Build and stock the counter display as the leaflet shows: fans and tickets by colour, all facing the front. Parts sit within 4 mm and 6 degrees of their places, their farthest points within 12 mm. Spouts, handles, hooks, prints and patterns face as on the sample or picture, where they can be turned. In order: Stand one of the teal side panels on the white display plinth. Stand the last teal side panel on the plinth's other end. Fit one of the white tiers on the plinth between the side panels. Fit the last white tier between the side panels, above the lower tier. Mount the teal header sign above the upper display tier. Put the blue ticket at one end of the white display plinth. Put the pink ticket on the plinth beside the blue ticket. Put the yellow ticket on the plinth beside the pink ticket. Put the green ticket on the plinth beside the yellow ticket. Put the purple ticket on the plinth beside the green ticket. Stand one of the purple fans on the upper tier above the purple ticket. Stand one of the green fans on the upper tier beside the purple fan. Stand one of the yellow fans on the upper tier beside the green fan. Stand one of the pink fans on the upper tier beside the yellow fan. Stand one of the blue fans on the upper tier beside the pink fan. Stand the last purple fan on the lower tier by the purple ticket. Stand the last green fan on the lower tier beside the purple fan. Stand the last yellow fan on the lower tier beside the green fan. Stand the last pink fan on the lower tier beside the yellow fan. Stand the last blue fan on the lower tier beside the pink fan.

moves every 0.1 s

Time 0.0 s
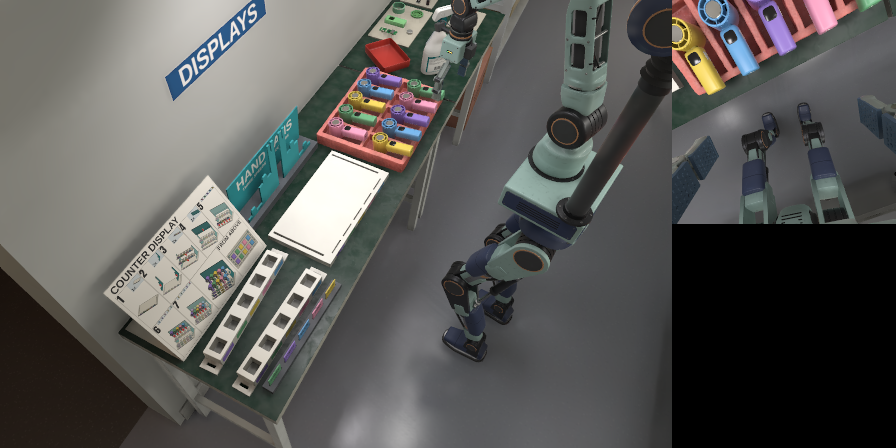C555 R587754562500600499563501578138e631632507

hold
B501501500
B503505500
B506511500
B508516500
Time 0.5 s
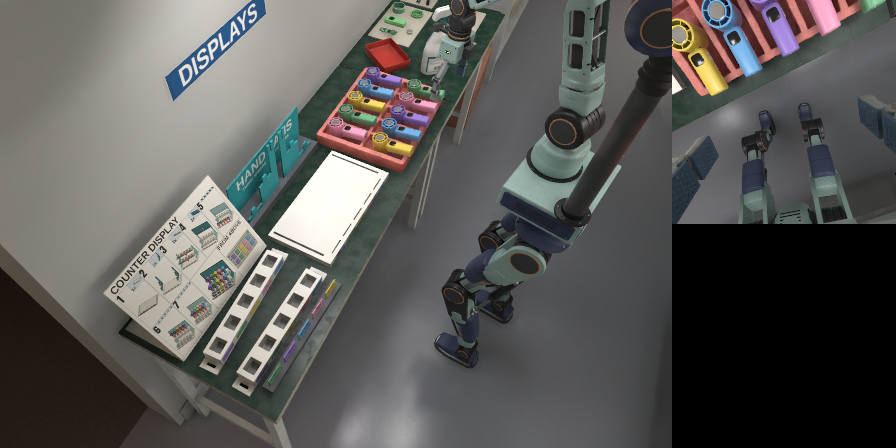C555 R585754561500600499563501578138e629632506

B511520499
B513525499
B515529499
B517531500
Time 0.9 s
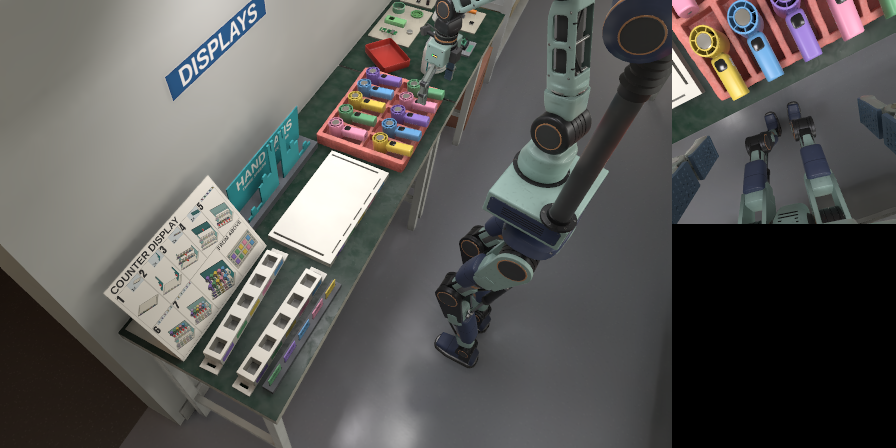C555 R576754557500600499563501578138e618632501

B519534500
B519535499
B520537499
B520537499
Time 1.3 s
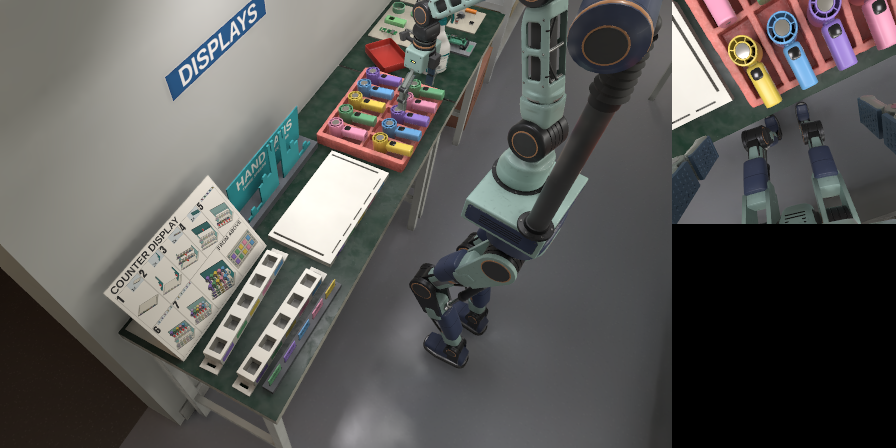C555 R560754551500600499563501577138e602632495

B519536500
B518534500
B517532499
B516529499
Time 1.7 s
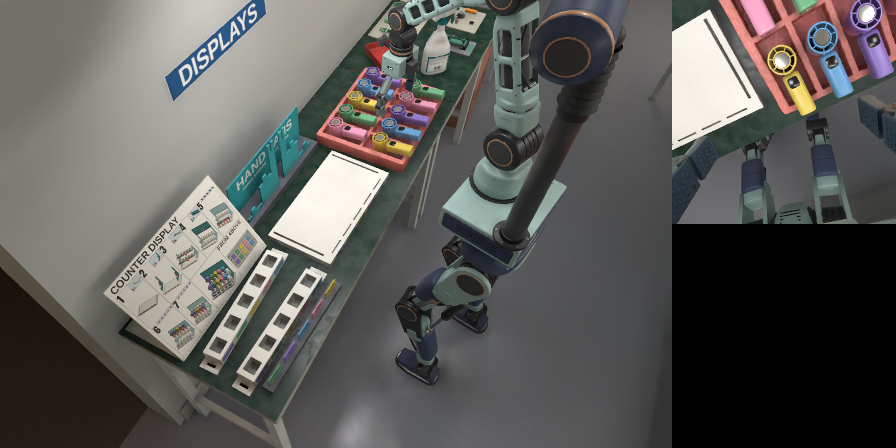C555 R542754543500600499563501577138e586632488

B514526499
B512523500
B510518500
B507513500
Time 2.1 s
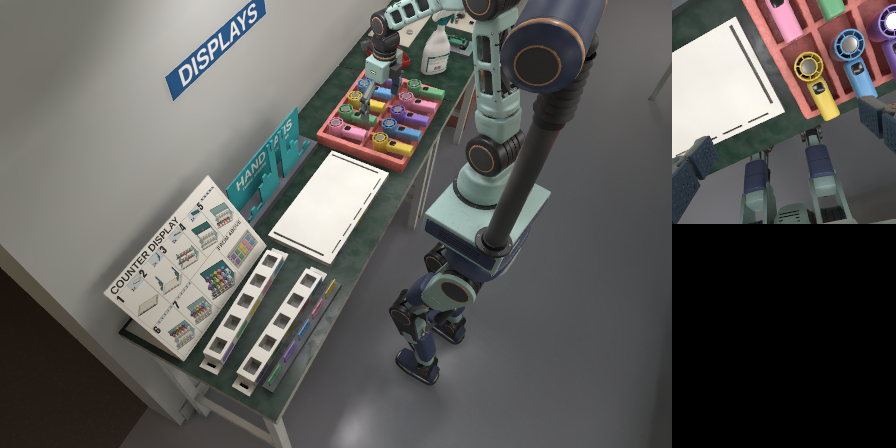C555 R531754539500600499564501577138e575632484

B504507500
hold
hold
hold
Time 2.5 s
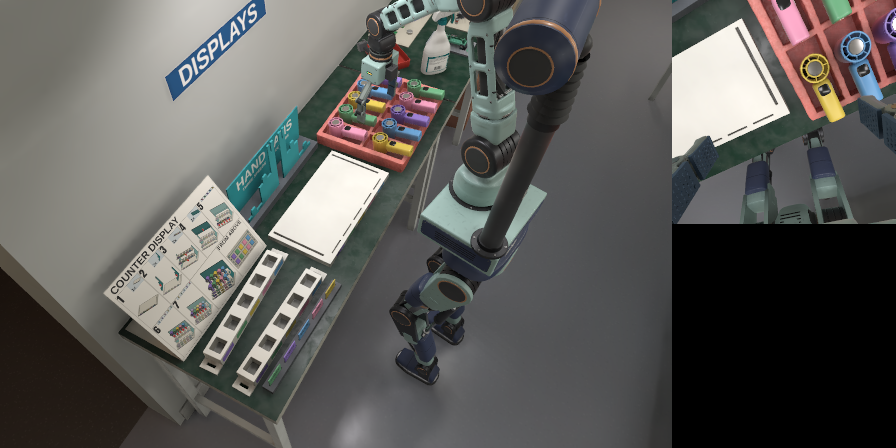C555 R530754538500600499564501577138e574632483

hold
hold
R500502500
R500507500e500507500
